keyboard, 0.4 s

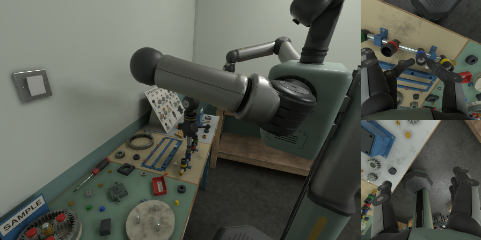R 309 378 1098, 1 100 1, 92 -1 38, 126, tips 0 -75 145, 23 74 147, 0 74 147, -23 74 147. L 55 469 696, 1 100 -3, -6 -3 -100, 25, tips 0 22 145, 23 -97 134, 0 -20 147, -23 -101 131. Base. Camera 553, 1 42 91, 100 -3 0

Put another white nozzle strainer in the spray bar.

L> r8 z2 index 0 -2 -2
